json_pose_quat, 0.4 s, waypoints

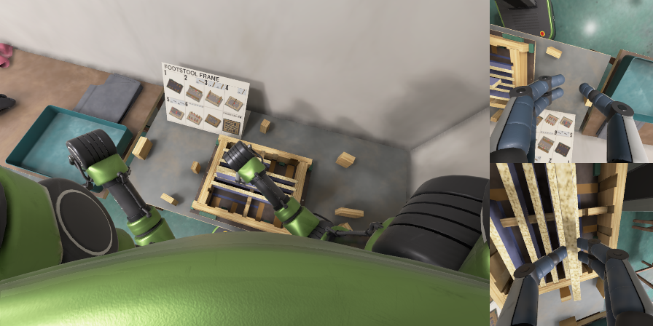R 345 6 951, -26 4 -96, -92 29 26, 10, tips 0 -13 144, 12 14 147, -12 14 146. L 304 419 1114, 0 0 -100, 15 99 0, 22, tips 0 21 146, 12 -18 146, -12 -19 147. Base. Head 0 69. Camera 88 1 1778, 36 0 -93, 0 -100 0
{"right": {"position": [0.345, 0.006, 0.951], "rotation": [0.094, 0.587, -0.799, -0.094], "gripper": 0.010, "thumb": [0.000, -0.013, 0.144], "index": [0.012, 0.014, 0.147], "middle": [-0.012, 0.014, 0.146]}, "left": {"position": [0.304, 0.419, 1.114], "rotation": [0.001, -0.076, -0.997, 0.000], "gripper": 0.022, "thumb": [0.000, 0.021, 0.146], "index": [0.012, -0.018, 0.146], "middle": [-0.012, -0.019, 0.147]}, "base": [0.000, 0.000, 0.000], "head": [-0.002, 1.201]}

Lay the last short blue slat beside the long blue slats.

{"right": {"position": [0.291, 0.049, 0.922], "rotation": [0.120, 0.580, -0.797, -0.120], "gripper": 0.000, "thumb": [0.000, 0.008, 0.134], "index": [0.012, -0.006, 0.138], "middle": [-0.012, -0.006, 0.138]}}
